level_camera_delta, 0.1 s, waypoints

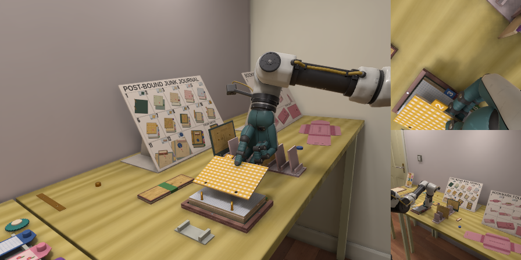R 88 230 569, -56 46 -69, 30 89 36, 0, tips 15 40 124, 24 52 126, 6 53 125, -10 43 56, -22 41 51. Base. Camera 1092, -1 25 97, 100 5 0

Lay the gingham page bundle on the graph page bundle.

R495512492487501509500t507541474i493477487m498480487r500499500l500500500 B500500500
